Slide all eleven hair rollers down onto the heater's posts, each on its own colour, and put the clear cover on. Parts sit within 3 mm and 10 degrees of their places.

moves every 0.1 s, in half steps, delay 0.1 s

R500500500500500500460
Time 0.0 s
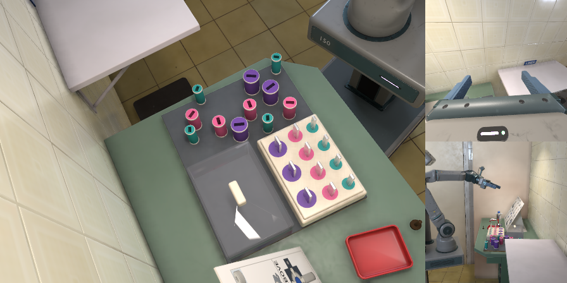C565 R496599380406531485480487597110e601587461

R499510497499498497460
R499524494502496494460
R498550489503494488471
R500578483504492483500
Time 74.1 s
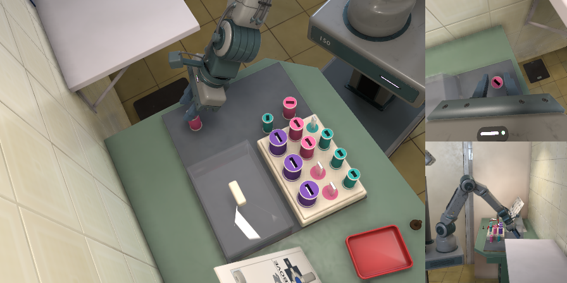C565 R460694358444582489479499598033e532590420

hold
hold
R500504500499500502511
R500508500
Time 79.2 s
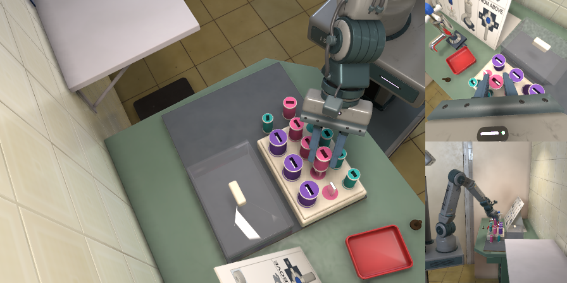C565 R529683319480581445406500533029e554582420

R500538500
R500538500
R500532500
R502522501
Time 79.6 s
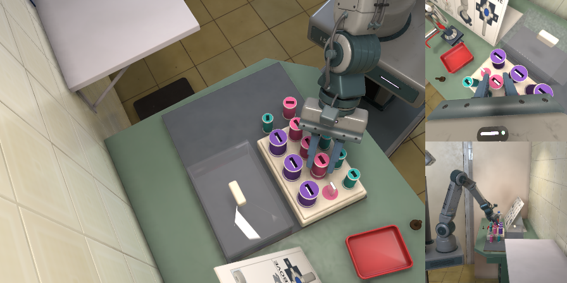C565 R529690318481581445406500533029e555582413

R499510502
R499502502
hold
hold
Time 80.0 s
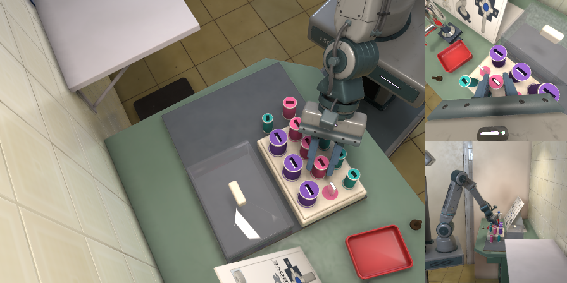C565 R529693318480581445406500533029e557582409

R499502502503500499510
R499502502503500499508
R499502502500500500500
hold
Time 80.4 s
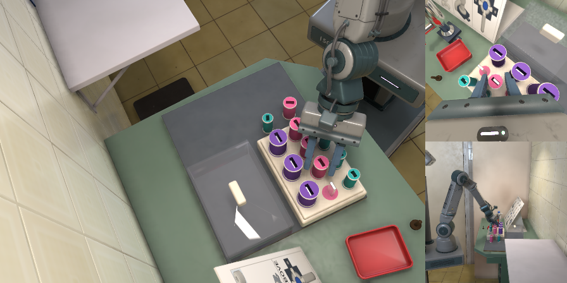C565 R529694319481582446406500533037e556583410

R501492498
R500480500
R501466503
R498454506
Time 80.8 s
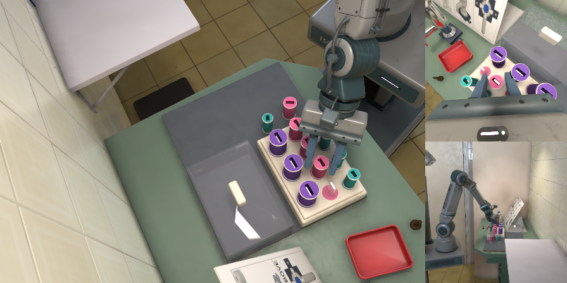C565 R529691319480582446406500533037e556582412

R497450512501500498500
R492458526504500498500
R490468536507498497500
R487480551509498497500
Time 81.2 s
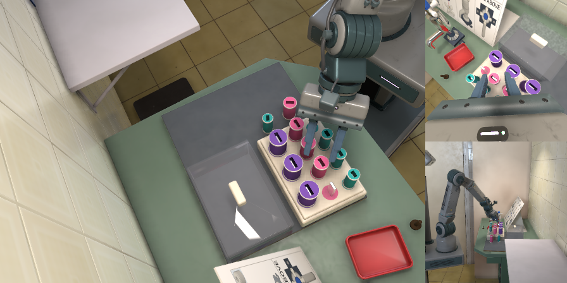C565 R528681323481583448406500533037e554582422

R481494567512498496500e452516577
R477508583512498496500e433530587
R474522591512496496500
R476532592513496495500e450536580
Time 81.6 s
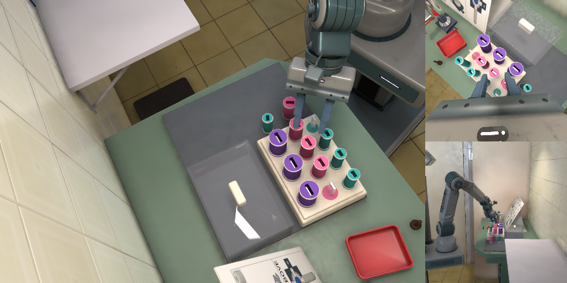C565 R524681338484588454405499532037e544585439

R479540587515498496500e453540572
R480542576515498496500e464534553
R484542559513498495500e464530536
R490536539512498496500e464528521
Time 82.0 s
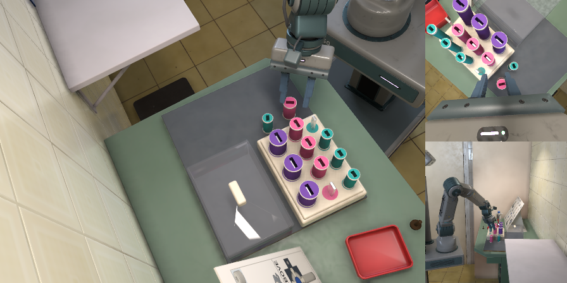C565 R519690356488592463404500529037e535593454

R495526525508498498500e477516506
R499514512506500499500e491504499
R501506503
hold
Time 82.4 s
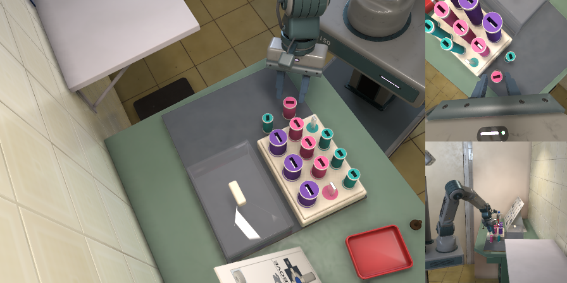C565 R519694361490594468404500529037e529597457

hold
hold
R500510500499500502506
R500524500499498502500
R500534500
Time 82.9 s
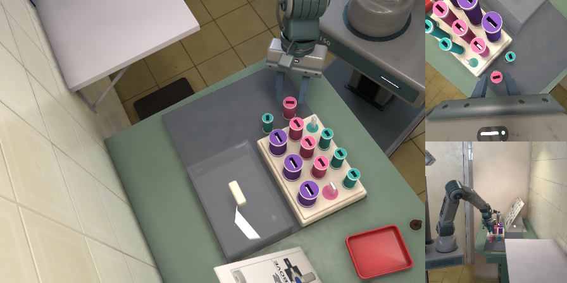C565 R518695361490594468404499529037e530596456

R500536500
R500532500
R500522500
R500512500
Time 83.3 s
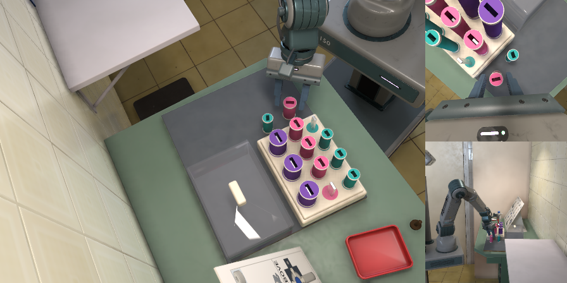C565 R518703361490594468404499528043e528596451

hold
hold
hold
R500500500500500500460
R500500500500500500460
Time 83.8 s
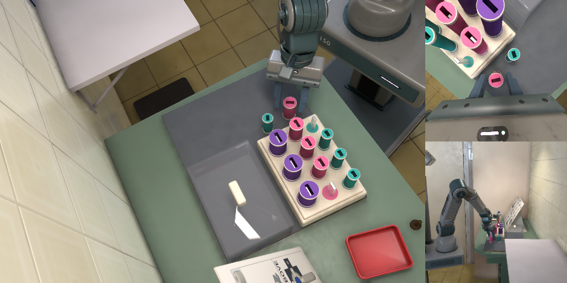C565 R518704361490594468404499528043e528595449

R500500500500500500468
hold
R500492500
R500480500
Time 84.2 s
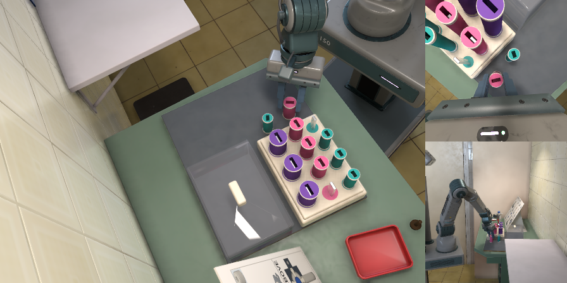C565 R518704361490594468404499528029e528595449

R500460500
R499434497500504500500
R500418493500510500500
R505412486500518500500
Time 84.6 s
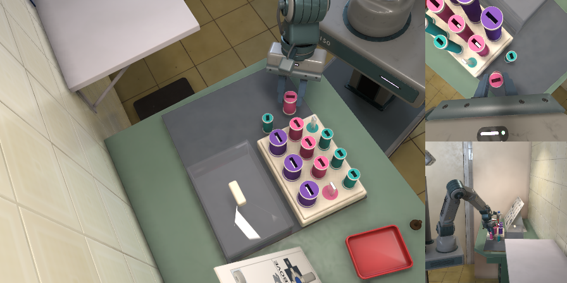C565 R518695361489594468404499529029e530596455

R508416471498528499500e544472489
R511426459500534500500
R518438442500536500500
R522448425500536500500
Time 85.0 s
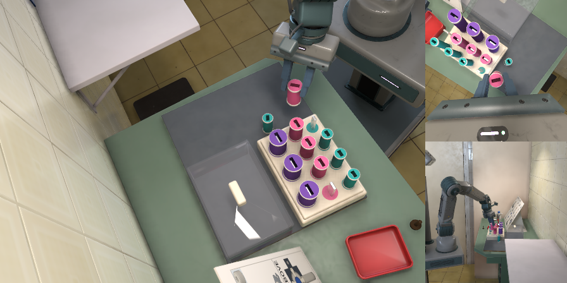C565 R520678355483594471412499547029e539591454

R525462418500536500500e569456399
R526478416500534500500e583462390
R523488424500530500500e590472394
R517492439497524501500e559486421
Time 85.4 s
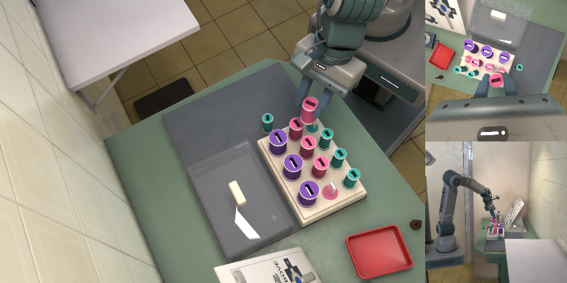C565 R525669338476594477427499569029e553582433

R514496454497518501500e507500454
R510502464500514500500e468508466
R512504462500514500500e452514467
R516506452500518500500e439522458
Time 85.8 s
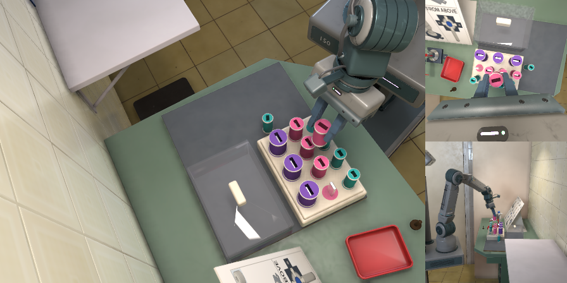C565 R529668326472594480440499580029e554582418

R521516437500526500500e428534431
R521530430500534500500e439540412
R520542443499536502500
R515540467499532502500
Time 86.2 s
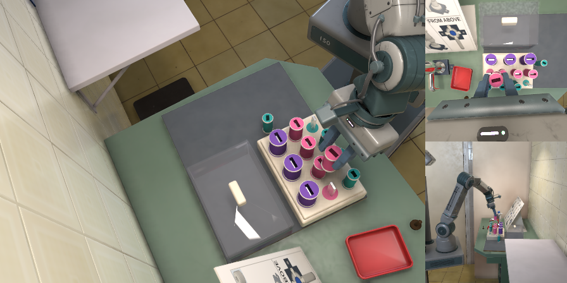C565 R532672314469594485455499589029e544588406

R509530487497524501500
R502520497498514499500
R500508500500506500500
hold
